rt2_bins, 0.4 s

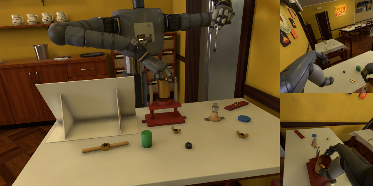R 409 -38 218, -18 32 -93, 88 48 0, 48, tips 16 16 124, 23 79 125, 6 78 125, -10 43 56, -22 42 51. L 497 178 441, 12 -50 -86, -91 28 -29, 55, tips 15 -12 124, 24 -82 125, 6 -82 125, -10 -40 66, -21 -39 59. Camera 1201 -457 465, -89 33 -33, 37 93 -6

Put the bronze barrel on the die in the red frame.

0 128 129 123 128 128 128 167 128 128 128 128 128 128 128 128 128 128 128 128 128 128 128 146 173 124 115 124 149 108 128 128 128 128 128 128 128 128 128 128 128 128 128 128 128
